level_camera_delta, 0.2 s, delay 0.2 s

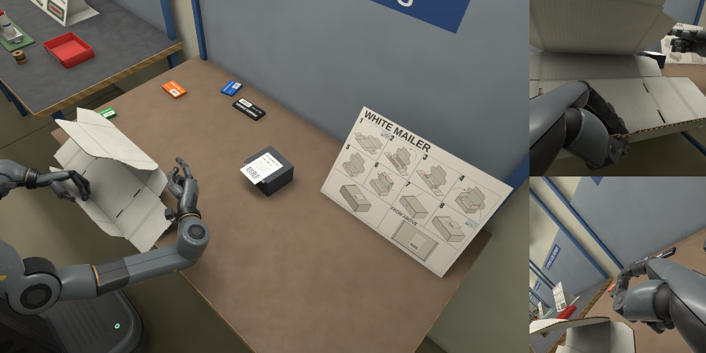R -283 808 643, -81 15 57, 56 -12 82, 0, tips 35 77 94, 30 110 121, 6 40 65, -13 38 59. L -575 933 666, 60 69 -39, -69 21 -69, 0, tips 17 -36 122, 24 -48 123, 6 -55 123, -14 -59 119. Base. Camera 1811, 0 78 63, 100 0 0

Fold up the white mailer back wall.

R495497507500512528500t501500500i500500500m500500500r500500500 L500502501500500501500t505471486i499517490m500512493r499501500 B500500500
